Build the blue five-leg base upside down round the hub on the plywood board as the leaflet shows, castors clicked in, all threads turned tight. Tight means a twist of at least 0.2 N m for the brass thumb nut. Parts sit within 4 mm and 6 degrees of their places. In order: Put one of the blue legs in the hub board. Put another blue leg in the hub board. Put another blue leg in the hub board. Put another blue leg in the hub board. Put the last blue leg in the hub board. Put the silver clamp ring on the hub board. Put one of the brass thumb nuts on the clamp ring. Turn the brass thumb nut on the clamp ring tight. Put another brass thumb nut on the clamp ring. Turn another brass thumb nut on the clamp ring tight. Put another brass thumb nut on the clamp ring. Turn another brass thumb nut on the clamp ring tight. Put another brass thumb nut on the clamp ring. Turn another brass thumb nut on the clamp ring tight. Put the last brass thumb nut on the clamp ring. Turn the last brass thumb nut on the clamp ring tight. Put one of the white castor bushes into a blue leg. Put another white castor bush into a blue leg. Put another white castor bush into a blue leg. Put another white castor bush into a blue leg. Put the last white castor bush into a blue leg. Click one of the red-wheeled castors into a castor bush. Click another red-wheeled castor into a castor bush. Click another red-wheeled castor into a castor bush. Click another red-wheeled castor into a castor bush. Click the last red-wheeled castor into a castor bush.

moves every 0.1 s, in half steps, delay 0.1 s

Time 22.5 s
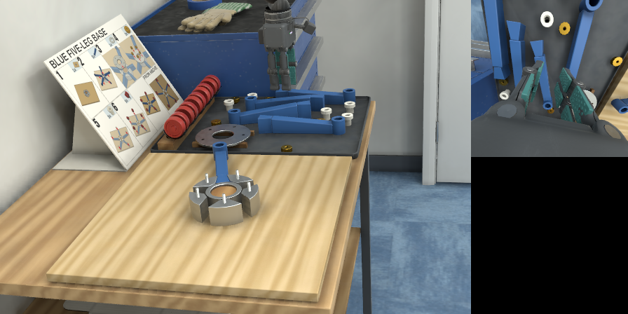C525 R518635651500600500463500407033e612505655

R536534582501482498500e541542533
R521534553503492499500
R511528528
R505516508
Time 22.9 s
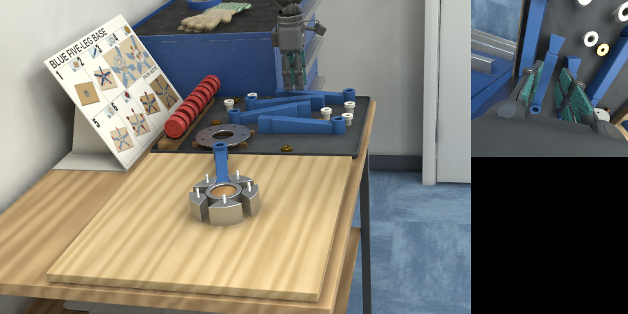C525 R525643666500600499476499403033e623515663

hold
R499498497
hold
R498498499
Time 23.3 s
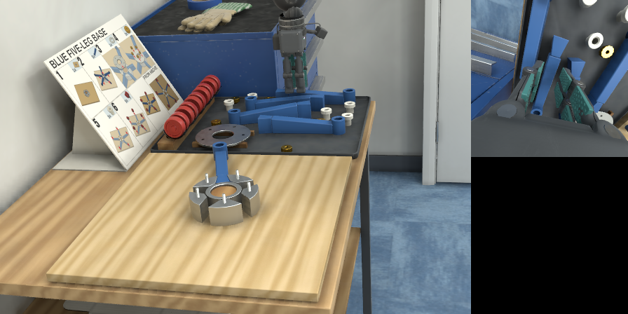C525 R525644666500600500475500403033e622515663

R498498499
hold
hold
hold
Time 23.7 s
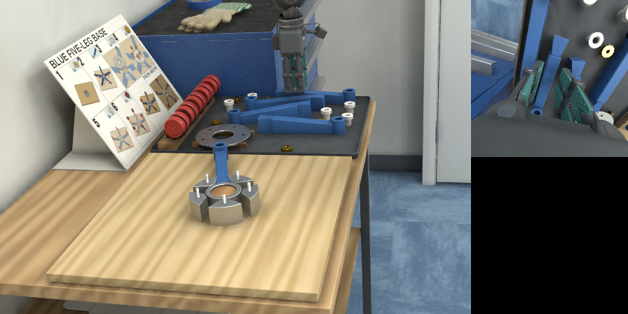C525 R525644667500600500475500403033e622515663

R497508498
R494520498
R496530500
R500538500e489522507
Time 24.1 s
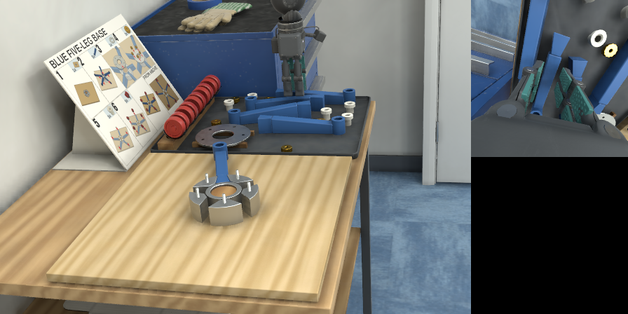C525 R524647666500600500475500403033e620516663

R501532498e493520507
R501522498e493512503
R499510497e496504500
Re500500500
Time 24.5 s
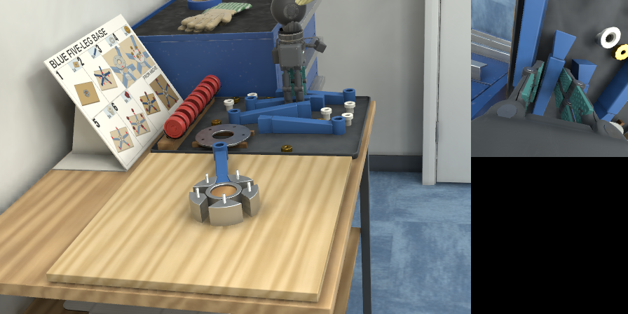C525 R524653667500600500475500403033e617520664

hold
hold
R500500500500500500467
hold
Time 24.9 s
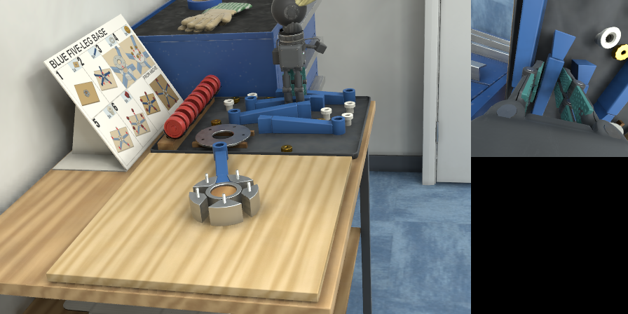C525 R524654666500600500475500403033e617520664

hold
R501498498
R501494498
R501476498
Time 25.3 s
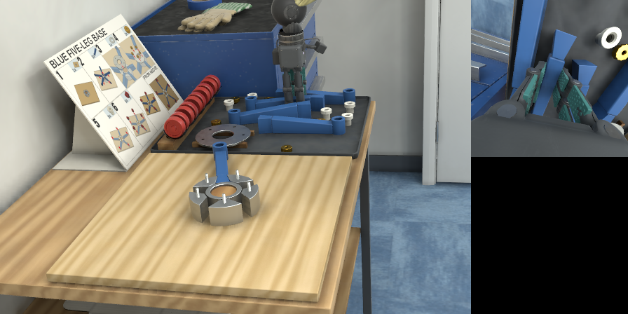C525 R524654667500600500475500403025e617520664

R499454497
R498436492
R497428479e523470493
R492436450500496500500
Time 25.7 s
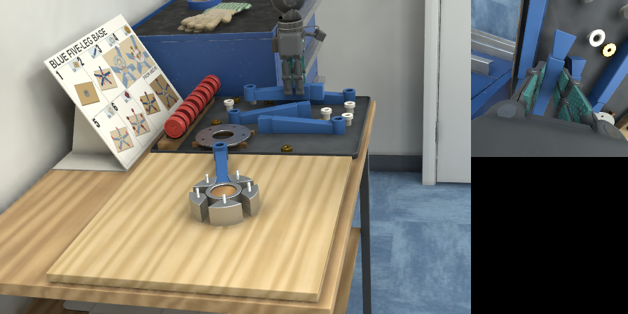C525 R524643666500600500475500403025e620516663

R486452420500486500500
R481464396500470500500e479470477
R479468380498454499500e472480480
R479474376498440499500e465484480
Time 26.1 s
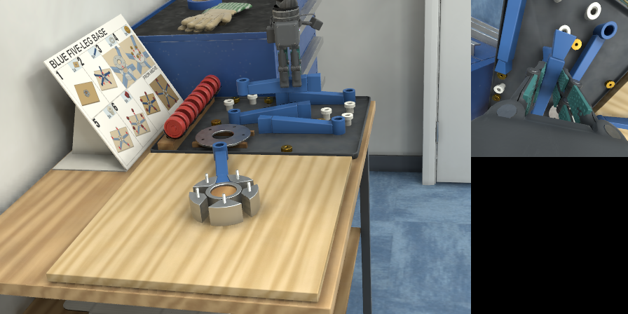C525 R521634647500600501491501400025e620508659

R479478376497432501500e462486478
R479484376497430501500e457490478
R479484376497430501500e452492475
R477484372497430501500e445490470
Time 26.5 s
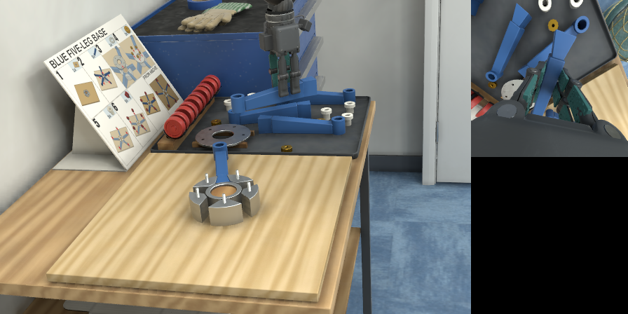C525 R516630621500600500540500408025e611504654

R477486372497430501500e440494467
R478488373497430501500e437496465
R480490374497430501500e435500461
R478492373499430502500e432500457
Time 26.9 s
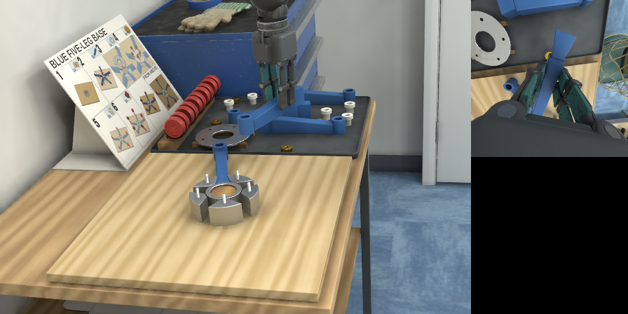C525 R511627594501600500581500441025e597502646

R477492375499430502500e429502451
R477492375497430501500e429504448
R478496373497430501500e428508445
R478498373497430501500e426512441
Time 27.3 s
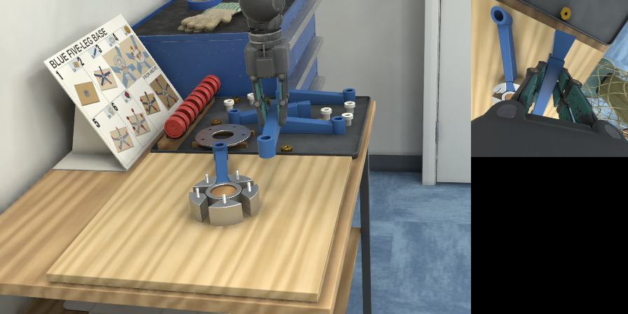C525 R506626567500600501599500489025e582502635

R477500375497430501500e427516440
R476502374497430501500e426518434
R477508375497432501500e428522431
R478516377497444501500e428524424
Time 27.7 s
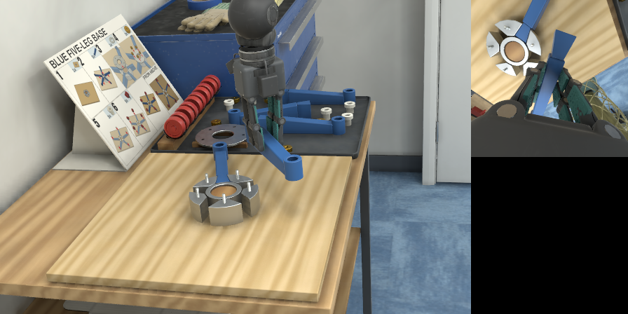C525 R501626540501600501592499540025e565504621

R478524385497460501500e433526422
R484536409497478501500e442528430
R488546436499490502500e455530448
R492542467
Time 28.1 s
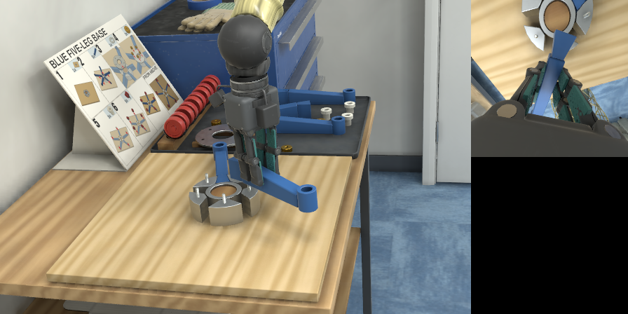C525 R497632518501600501578499562025e551509605

R499534487
R499516497
hold
hold
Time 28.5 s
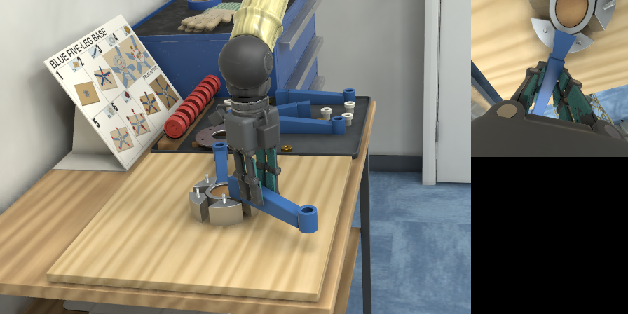C525 R497638515500600500578500563025e546513600

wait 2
R501500503
hold
R501500503
R501500503
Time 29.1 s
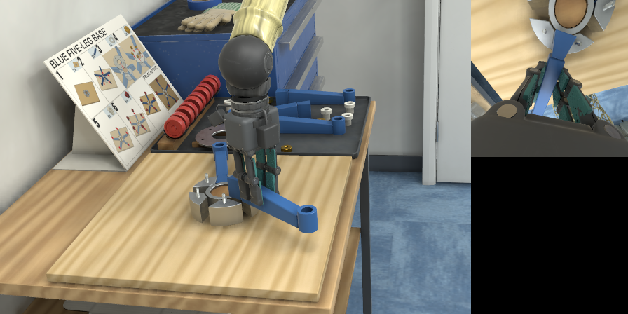C525 R497639515500600500578500563025e546513601

hold
hold
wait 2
R501500498498502499500
R501504498
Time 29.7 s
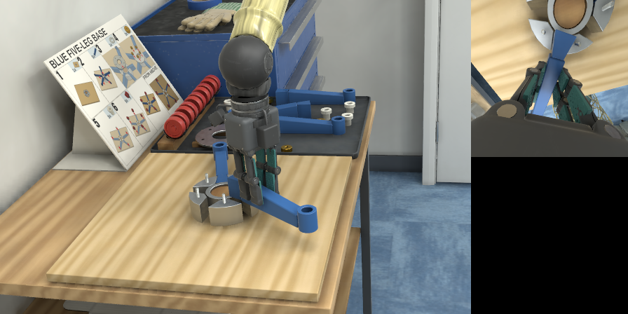C525 R497639516500600500578500562025e546513601

R501508498
R501510498
R500510500
R500508500
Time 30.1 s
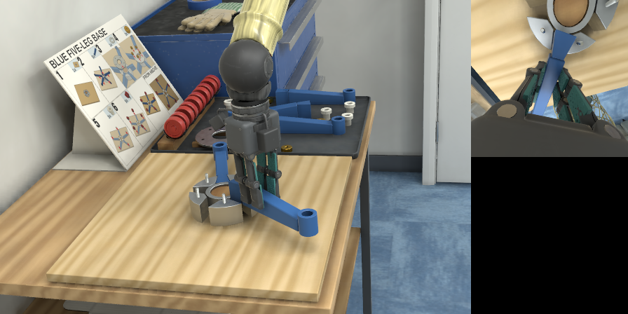C525 R497641515500600500578500562025e546514601

R501510498
R501510498
R500510500
R500508500
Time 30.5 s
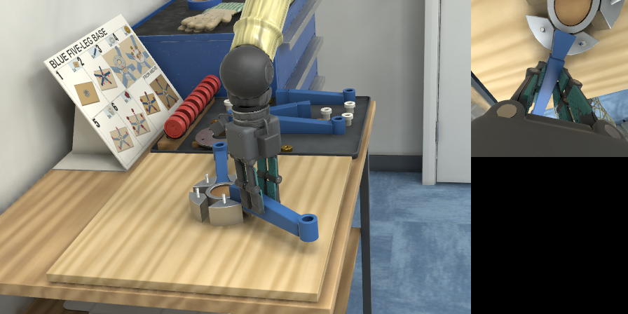C525 R497643515500600500578500562025e545515600

R500510500
R500510500
R500510500
R503510499e496510502
